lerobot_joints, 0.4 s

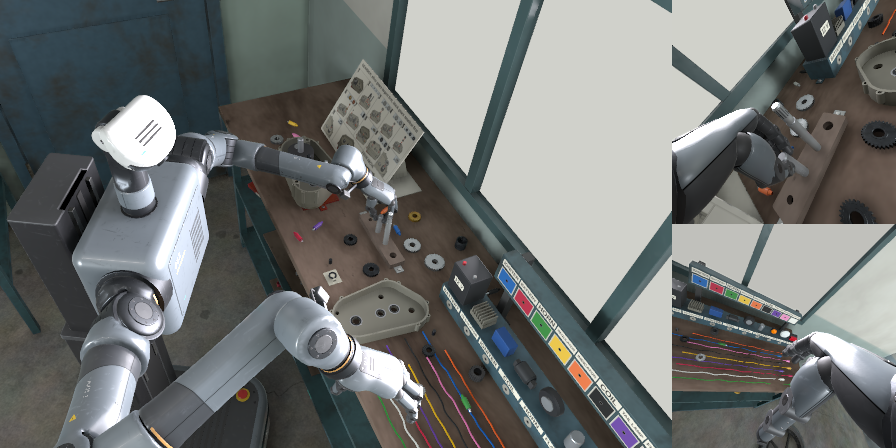R joints 52 101 -21 125 92 -79 46, 517 -299 450, 0 0 -100, 100 0 0, 96, tips 17 -13 122, 29 106 123, 6 107 125, -18 107 121. L joints -6 55 -4 110 41 -55 19, 539 422 85, 5 0 -100, -100 2 -5, 7, tips 17 -35 123, 25 -59 125, 6 -58 125, -13 -41 62. Torso joints 686. Base. Camera 451 -707 1303, -2 66 -75, 99 9 5
{"right_j1.pos": 51.7, "right_j2.pos": 101.0, "right_j3.pos": -21.3, "right_j4.pos": 125.1, "right_j5.pos": 91.6, "right_j6.pos": -79.0, "right_j7.pos": 46.4, "right_grip.pos": 100, "right_thumb_x.pos": 16.8, "right_thumb_y.pos": -12.7, "right_thumb_z.pos": 121.9, "right_index_x.pos": 29.1, "right_index_y.pos": 106.0, "right_index_z.pos": 123.5, "right_middle_x.pos": 5.6, "right_middle_y.pos": 107.0, "right_middle_z.pos": 124.6, "right_ring_x.pos": -18.0, "right_ring_y.pos": 106.8, "right_ring_z.pos": 121.1, "left_j1.pos": -5.5, "left_j2.pos": 54.7, "left_j3.pos": -4.0, "left_j4.pos": 110.0, "left_j5.pos": 41.4, "left_j6.pos": -55.4, "left_j7.pos": 19.3, "left_grip.pos": 8, "left_thumb_x.pos": 16.7, "left_thumb_y.pos": -34.7, "left_thumb_z.pos": 123.3, "left_index_x.pos": 24.6, "left_index_y.pos": -59.0, "left_index_z.pos": 125.1, "left_middle_x.pos": 5.6, "left_middle_y.pos": -58.1, "left_middle_z.pos": 124.8, "left_ring_x.pos": -13.2, "left_ring_y.pos": -40.6, "left_ring_z.pos": 61.6, "t1.pos": 685.8, "forward.pos": 0.0, "left.pos": 0.0, "turn_left.pos": 0.0}

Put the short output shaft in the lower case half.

{"right_j1.pos": 51.6, "right_j2.pos": 101.3, "right_j3.pos": -21.2, "right_j4.pos": 125.2, "right_j5.pos": 91.8, "right_j6.pos": -78.8, "right_j7.pos": 46.4, "right_grip.pos": 100, "right_thumb_x.pos": 16.8, "right_thumb_y.pos": -12.7, "right_thumb_z.pos": 121.9, "right_index_x.pos": 29.1, "right_index_y.pos": 105.9, "right_index_z.pos": 123.5, "right_middle_x.pos": 5.6, "right_middle_y.pos": 107.0, "right_middle_z.pos": 124.6, "right_ring_x.pos": -18.0, "right_ring_y.pos": 106.8, "right_ring_z.pos": 121.1, "left_j1.pos": -7.2, "left_j2.pos": 57.5, "left_j3.pos": 0.2, "left_j4.pos": 113.6, "left_j5.pos": 45.3, "left_j6.pos": -58.2, "left_j7.pos": 18.9, "left_grip.pos": 0, "left_thumb_x.pos": 18.6, "left_thumb_y.pos": -52.0, "left_thumb_z.pos": 117.2, "left_index_x.pos": 23.6, "left_index_y.pos": -48.8, "left_index_z.pos": 121.7, "left_middle_x.pos": 5.6, "left_middle_y.pos": -49.8, "left_middle_z.pos": 121.1, "left_ring_x.pos": -13.2, "left_ring_y.pos": -40.6, "left_ring_z.pos": 58.2, "t1.pos": 685.9, "forward.pos": 0.0, "left.pos": 0.0, "turn_left.pos": 0.0}
